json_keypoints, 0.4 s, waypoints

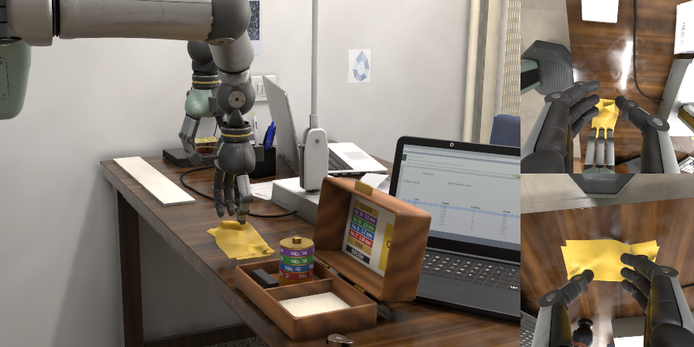R 515 49 68, 0 0 -100, -10 99 0, 40, tips 0 -29 145, 23 28 147, 0 28 146, -23 28 147. L 501 239 149, 0 1 -100, 100 10 0, 22, tips 0 21 145, 23 -19 147, 0 -19 146, -23 -19 146. Base. Camera 113 -1430 529, 28 93 -24, 96 -29 0
{"right": {"points": [515.4, 48.1, 188.4, 517.9, 18.9, 68.3, 511.9, 78.2, 68.6], "thumb": [0.0, -29.5, 145.0], "index": [23.0, 27.9, 146.5], "middle": [0.0, 27.8, 146.5], "ring": [-23.0, 27.8, 146.9]}, "left": {"points": [501.3, 238.8, 268.9, 521.9, 241.5, 148.8, 479.9, 237.4, 148.9], "thumb": [0.0, 20.8, 145.0], "index": [23.0, -19.1, 146.7], "middle": [0.0, -19.1, 146.3], "ring": [-23.0, -19.1, 146.4]}, "base": [0.0, 0.0, 0.000]}

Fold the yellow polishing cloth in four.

{"right": {"points": [528.1, 52.8, 169.9, 528.6, 26.4, 49.7, 526.4, 80.9, 50.1], "thumb": [0.0, -24.8, 144.0], "index": [23.0, 26.5, 146.5], "middle": [0.0, 26.4, 146.4], "ring": [-23.0, 24.8, 146.9]}, "left": {"points": [502.9, 239.5, 268.6, 522.1, 241.1, 148.3, 480.2, 237.1, 149.0], "thumb": [0.0, 20.6, 144.7], "index": [23.0, -19.2, 146.7], "middle": [0.0, -19.7, 146.7], "ring": [-23.0, -18.6, 146.4]}, "base": [-0.1, -0.4, 0.001]}
